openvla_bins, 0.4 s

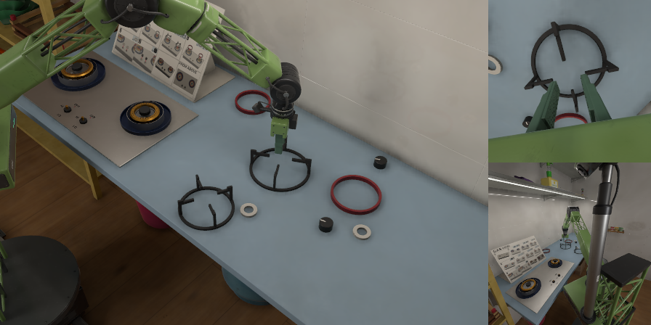R 110 -46 1654, -1 72 70, 21 -68 70, 39. Base. Camera 2077, 0 -72 -70

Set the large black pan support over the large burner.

132 130 126 128 129 129 95 128 128 128
